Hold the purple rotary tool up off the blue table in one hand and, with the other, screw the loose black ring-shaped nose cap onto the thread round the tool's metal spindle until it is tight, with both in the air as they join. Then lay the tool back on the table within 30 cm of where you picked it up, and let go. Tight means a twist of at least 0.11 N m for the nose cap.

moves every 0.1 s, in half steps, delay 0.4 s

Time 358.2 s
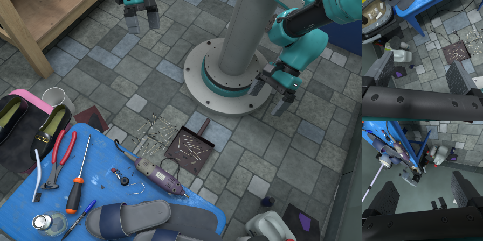C565 R481667407519573434554548569094 L572670345463576447455536582094

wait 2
R501502496501496502500
R503506487499490504500
R504512478498484507500
R507516471498476509500
R509520464497470513500
R509522458496464518500
R512530451497458519500
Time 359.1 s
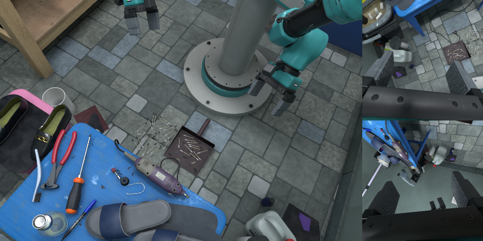C565 R481668406520573435551549570094 L572670345463576447455536582094

R511532447496454524500
R511536443495448526500
R509540442494446531500
R507544440493442535500
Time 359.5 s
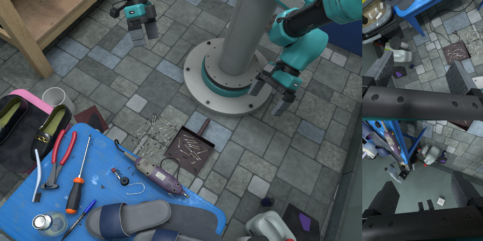C565 R483672398527574438529555578094 L572670345463576446455536582094

R508546438493438537500
R507548436494436541500
R503550433493434543500
R500548432492434546500
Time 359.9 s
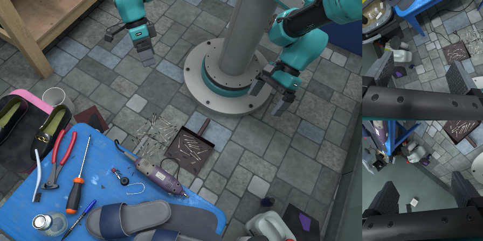C565 R486681384533579449481559579094 L572670345463576446455536582094

R497548428490434548500
R497544426491434550500
R494540425491436552500
R494536423490438555500
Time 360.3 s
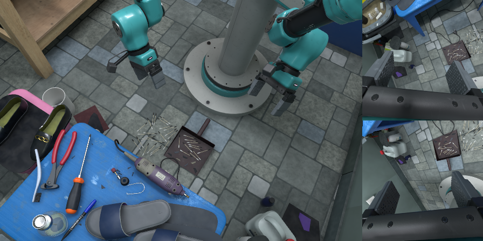C565 R487691372531586460436550558094 L572670345463576446455536582094

R494532423490440555500
R494528423489442553500
R499520426491446550500
R502514429491450550500
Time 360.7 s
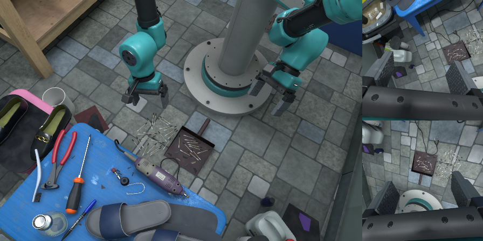C565 R486701356515593466403520514094 L572670345463576446455536582094

R505508434490456548500
R508506438490458546500
R510504444491464542500
R512500451491468536500
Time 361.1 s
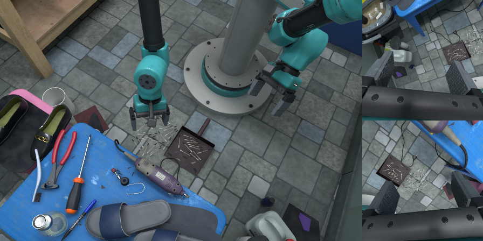C565 R486707340493592461407481470094 L572670345463576446455536582094

R513498457492472531500
R511496464493478529500
R511498472494482522500
R507498481496486516500
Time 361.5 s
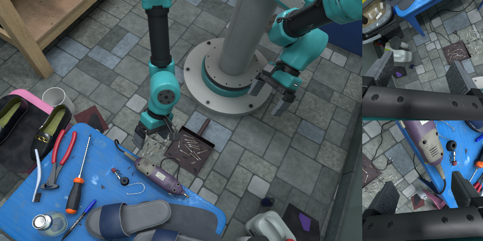C565 R487708327476584451432450446094 L572670345463576446455536582094

R503500489497492511500
R502498493
hold
hold
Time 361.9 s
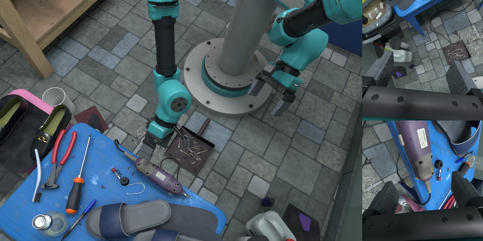C565 R490707318469575441457434439094 L572670345463576446455536582094

hold
R497522488503500497471
R491544475507502496500
R487554468505502496500
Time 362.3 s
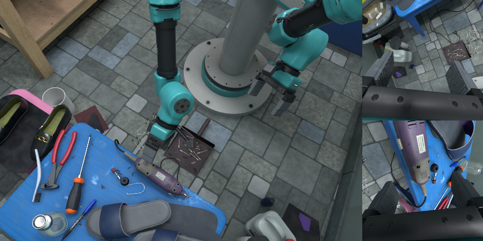C565 R491707317467573440461432438094 L572670345463576447455536582094

R484552465503502497500
R488544470
R492532477
R492518486
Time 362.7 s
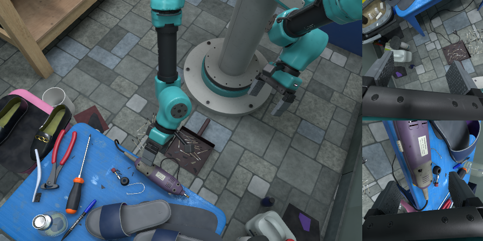C565 R490712314468575442459434437081 L572670345463576446455536582094

R495512491
hold
hold
hold
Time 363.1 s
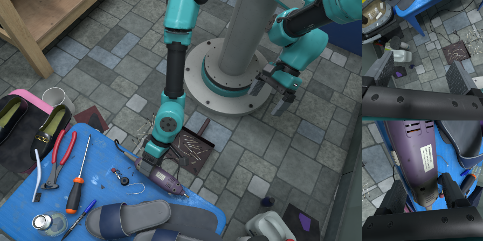C565 R487721308469577443458436436065 L572670345463576446455536582094

hold
hold
hold
hold
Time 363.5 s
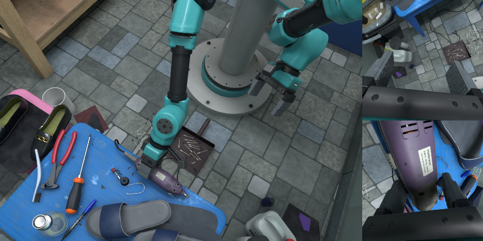C565 R486722307469577444458436436065 L572670345463576447455536582094

R500500500500500500460
R500500500500500500460
R500500500500500500460
R500500500500500500460
R500500500500500500460
R500500500500500500460
